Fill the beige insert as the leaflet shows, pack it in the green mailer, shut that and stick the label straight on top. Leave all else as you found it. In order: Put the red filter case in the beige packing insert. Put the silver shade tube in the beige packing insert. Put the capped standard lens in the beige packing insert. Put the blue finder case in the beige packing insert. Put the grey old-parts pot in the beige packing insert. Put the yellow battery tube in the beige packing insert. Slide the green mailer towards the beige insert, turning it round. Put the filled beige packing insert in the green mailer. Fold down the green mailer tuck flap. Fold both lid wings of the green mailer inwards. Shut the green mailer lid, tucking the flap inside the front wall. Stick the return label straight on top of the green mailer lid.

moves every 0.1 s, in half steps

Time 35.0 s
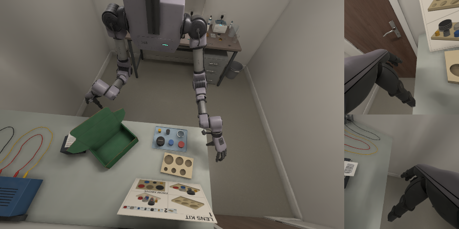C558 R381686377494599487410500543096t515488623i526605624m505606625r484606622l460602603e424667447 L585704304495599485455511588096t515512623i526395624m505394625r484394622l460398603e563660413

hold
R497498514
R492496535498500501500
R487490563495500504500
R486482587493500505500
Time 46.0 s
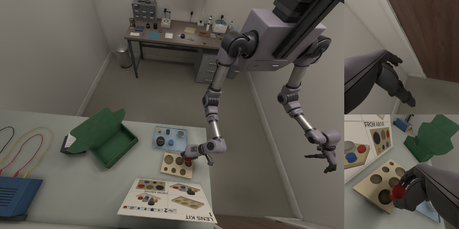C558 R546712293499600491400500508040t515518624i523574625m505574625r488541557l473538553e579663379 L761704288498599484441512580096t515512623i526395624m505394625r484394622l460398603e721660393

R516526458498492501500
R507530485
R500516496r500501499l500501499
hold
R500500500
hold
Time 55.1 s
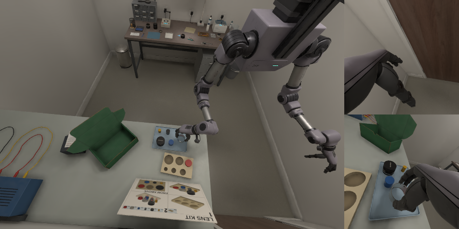C558 R534708326489598482415500552049t515514624i523578625m505578625r488540558l473539553e567665406 L761704288498599484441512580096t515512623i526395624m505394625r484394622l460398603e721660393

R495500389500524500500
R496500386501524502500r500501499l500501498
R496500386500524500500
R498506403500522500500
R495518425500518500500r500501499l500501499
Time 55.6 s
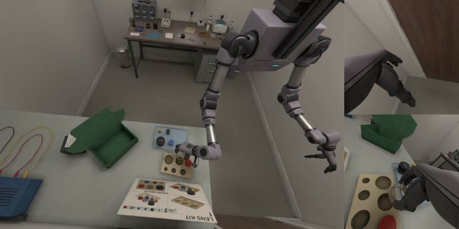C558 R532709298485598486428499569049t515514624i523578625m505578625r488542557l472540551e572659369 L761704288498599484441512580096t515512623i526395624m505394625r484394622l460398603e721660393

R499532451500510500500
R500542477498504501500
R500538494
R500518500500500500500
hold
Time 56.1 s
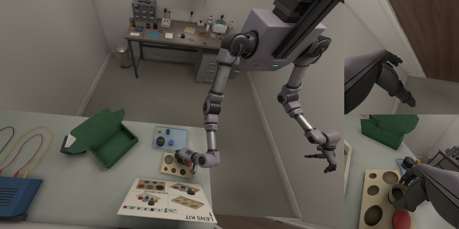C558 R532717293485598486430499572049t515514624i523578625m505578625r488542556l472541551e575654359 L761704288497599484441511580096t515512623i526395624m505394625r484394622l460398603e721660393

hold
hold
R498500501
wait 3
R500502500
R498506501
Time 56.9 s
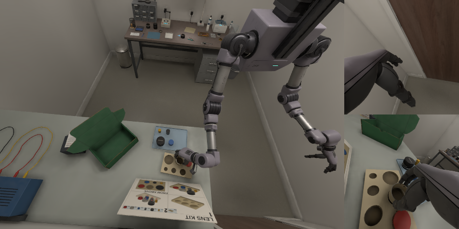C558 R532717293485598486430499572049t515514624i523578625m505578625r488542556l472541551e575654359 L761704288497599484441511580096t515512623i526395624m505394625r484394622l460398603e721660393

R498510501
R498512501
R500512500
R500510500
R500512500
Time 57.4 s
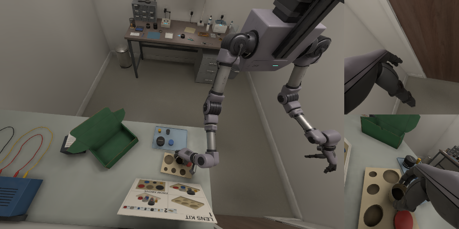C558 R532720293485598486430499572049t515514624i523578625m505578625r488542556l472541551e575653358 L761704288497599484441511580096t515512623i526395624m505394625r484394622l460398603e721660393

R500512500
R500512500
R500512500
hold
hold
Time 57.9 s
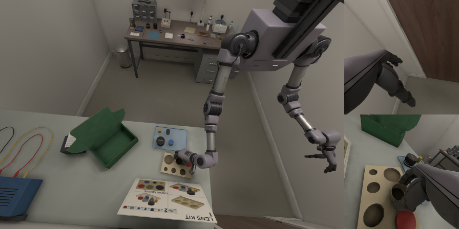C558 R531722293485598486430499572049t515514624i523578625m505578625r488542556l472541551e576653357 L761704288497599484441511580096t515512623i526395624m505394625r484394622l460398603e721660393

hold
Rt500514498i500493500m500492499
R500500500t500507500i500497500m500496500
R500498500t500499500i500500499m500499500
Ri500501500m500501500
Ri500501500
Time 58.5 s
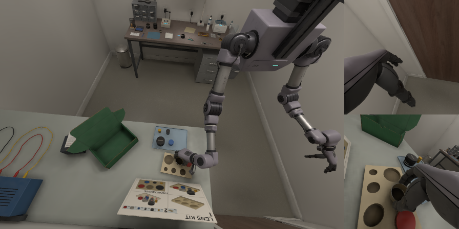C558 R532722293485598486430499572052t514512624i523579625m505579625r488542556l472541551e576653357 L761704288497599484441511580096t515512623i526395624m505394625r484394622l460398603e721660393

Rt501500500i500501501m500501500
Rt500499500i500502500m500502500
Rt500495500i500505500m500506500r500500501l500500501
R500494500t500492500i501508500m500509500r500499505l500499504
R500472500t500490500i501510500m500510500l501497505
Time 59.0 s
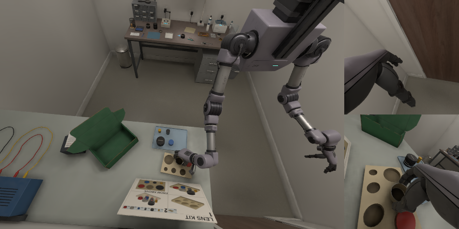C558 R531722293485598486430499572062t515508624i524584625m505585625r488542557l472540552e575653357 L761704288497599484441511580096t515512623i526395624m505394625r484394622l460398603e721660393

R496452506t500493500r500499505l501498506
R479444525496496501500t500497500r500499505l500498505
R459448550495490504500r500499505
R442468573493486505500l500500502
R431490584491486505500
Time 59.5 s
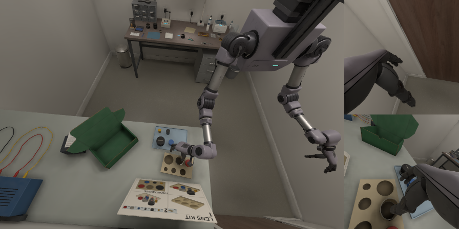C558 R524709302484597482426500567075t515502624i525591625m505592625r489540565l473537559e567660374 L761704288497599484441511580096t515512623i526395624m505394625r484394622l460398603e721660393

R426500588492486507500
R428502587492484507500
R431500584493486505500
R435500578495488504500
R445500563495492504500
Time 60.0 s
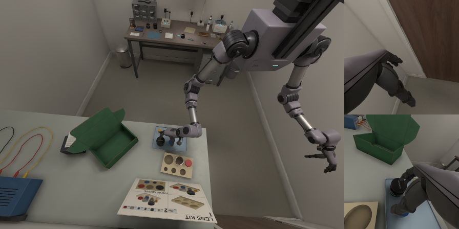C558 R506709324481594473418500557075t515502624i525591625m505592625r489540566l473538559e545658404 L761704288497599484441511580096t515512623i526395624m505394625r484394622l460398603e721660393

R460500547496494501500
R479500525
hold
hold
hold
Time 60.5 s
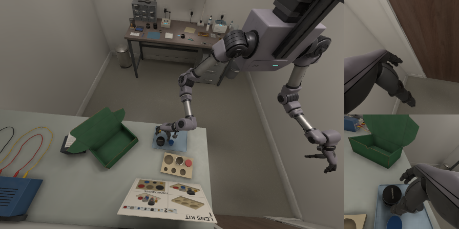C558 R501709331482594471416501555075t515502624i525591625m505592625r489540566l473538559e538653412 L761704288497599484441511580096t515512623i526395624m505394625r484394622l460398603e721660393

hold
R495512491
R489526483501500502500
R490532478
R491534482
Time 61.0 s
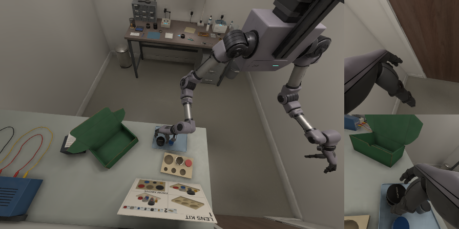C558 R499715327481594471416500555075t515502624i525591625m505592625r489540566l473538559e541655408 L761704288497599484441511580096t515512623i526395624m505394625r484394622l460398603e721660393

R494532489
R496526495
R499514498
R500504500
hold
hold
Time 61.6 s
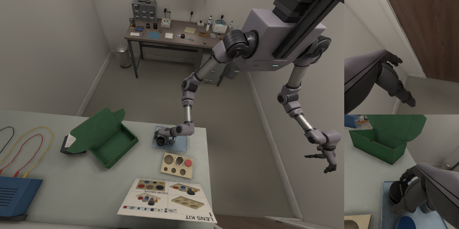C558 R498719326481594471416500555075t515502624i525591625m505592625r489540566l473538559e544657405 L761704288497599484441511580096t515512623i526395624m505394625r484394622l460398603e721660393

hold
hold
R497500499
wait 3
Rt500501500i500498500m500498500
Rt500505500i500495500m500495500
hold
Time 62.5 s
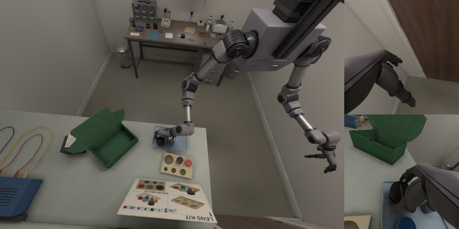C558 R498719326481594471416500555072t515503624i524589625m505590625r489540566l473538559e544657405 L761704288497599484441511580096t515512623i526395624m505394625r484394622l460398603e721660393

Rt500505500i500495500m500495500
Rt500504500i500495500m500495500
Rt500504500i500495500m500495500
Rt500504500i500495500m500495500
Rt500504500i500495500m500500499
Rt500503500i500499500m500499500
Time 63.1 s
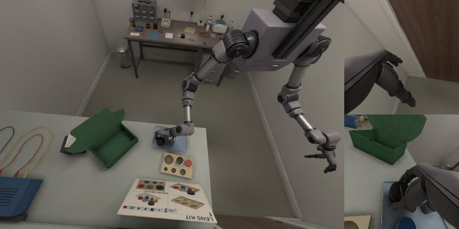C558 R498719326481594471416500555059t515509624i524582625m505584625r489540566l473538559e544657405 L761704288497599484441511580096t515512623i526395624m505394625r484394622l460398603e721660393

Rt501509500i500497500m500496499r500500498l500500498
Rt501514499i500494500m500493499r500500497
Rt501514499m500493499l500500497
R500496500t501515499i499492500m500492499r500500497
R498474501i499492499m500491499r500500497l500500498
R499450496501500502500l500500498
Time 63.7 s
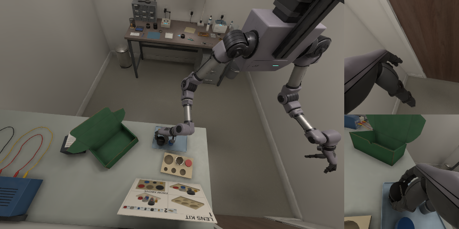C558 R498716326481594471416500555056t515511625i524581626m505582625r489540561l473538556e543656405 L761704289497599484441511580096t515512623i526395624m505394625r484394622l460398603e721660393

R508432476m500492499r500500497l500500498
R523434453
R537458428r500501497l500501498
R544486413
R549498403
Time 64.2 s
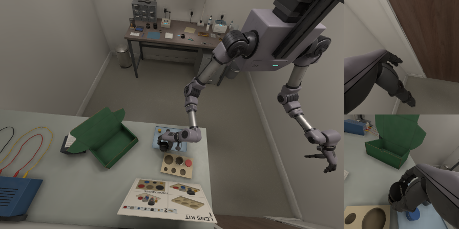C558 R505705310480594472416499555056t515510625i524581625m505582625r488541557l473539553e548658393 L761704289498599484440512580096t515512623i526395624m505394625r484394622l460398603e721660393

R548502407r500501498l500501498
R538514426
R527526447
R514536474
R507540489
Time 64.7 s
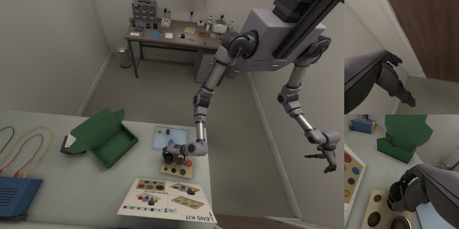C558 R512710295480594472416499555056t515510625i524581625m505582625r488542556l472539551e561658374 L761704288498599484441512580096t515512623i526395624m505394625r484394622l460398603e721660393

R502526499
hold
hold
hold
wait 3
R500502500
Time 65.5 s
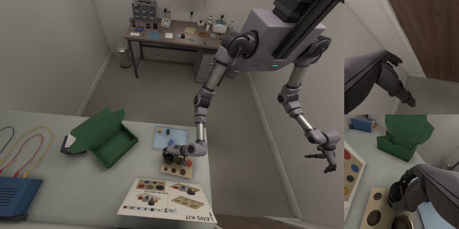C558 R513714295480594472416499555056t515510625i524581625m505582625r488542556l472539551e562658373 L761704288497599484441511580096t515512623i526395624m505394625r484394622l460398603e721660393

R500506500
R500508500
R498510501
R498510501
R500510500
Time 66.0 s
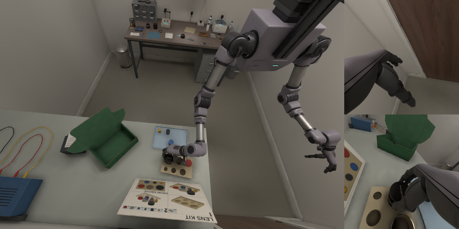C558 R512716295480594472416499555056t515510625i524581625m505582625r488542556l472539551e563658373 L761704288497599484441511580096t515512623i526395624m505394625r484394622l460398603e721660393

R501514502
R501518502
R500496500
R498490501
hold
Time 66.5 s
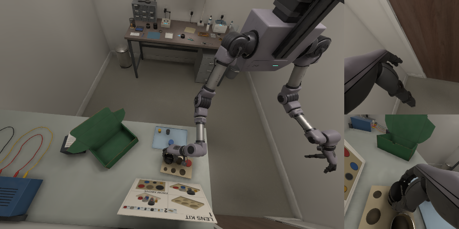C558 R513716295480594472416499555056t515510625i524580625m505582625r488542556l472539551e563658373 L761704289497599484441511580096t515512623i526395624m505394625r484394622l460398603e721660393

hold
hold
hold
R500492500
R500488500
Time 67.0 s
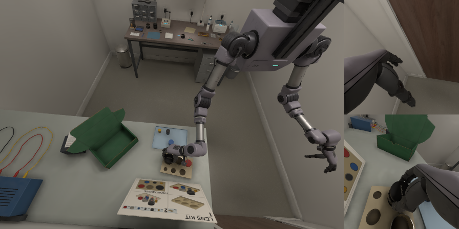C558 R513716295480594472416499555056t515510625i524580625m505582625r488542556l472539551e563658373 L761704288497599484441511580096t515512623i526395624m505394625r484394622l460398603e721660393

R500486500
R500486500
R500490500
hold
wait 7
R502500499
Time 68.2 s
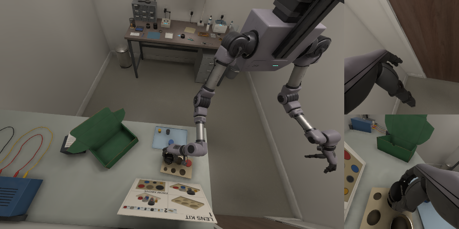C558 R513713295480594472416499555056t515510625i524580625m505582625r488542556l472539551e562658374 L761704288497599484441511580096t515512623i526395624m505394625r484394622l460398603e721660393

hold
hold
hold
hold
R500502500
R499508498
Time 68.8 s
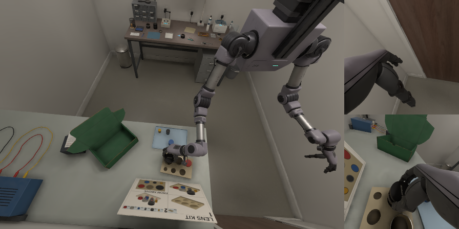C558 R513714295480594472416499555056t515510625i524580625m505582625r488542556l472539551e563658374 L761704288497599484441511580096t515512623i526395624m505394625r484394622l460398603e721660393

R499510498
R500510500
R500510500
R500510500
R500510500
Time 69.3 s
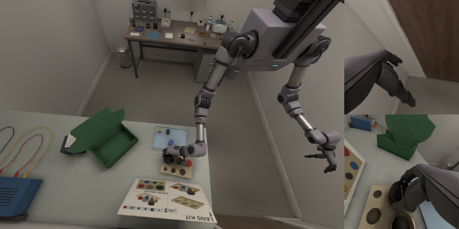C558 R513717295480594472416499555056t515510625i524580625m505582625r488542556l472539551e563658373 L761704288497599484441511580096t515512623i526395624m505394625r484394622l460398603e721660393

R500510500
R500512500
R500514500
R500496500
hold
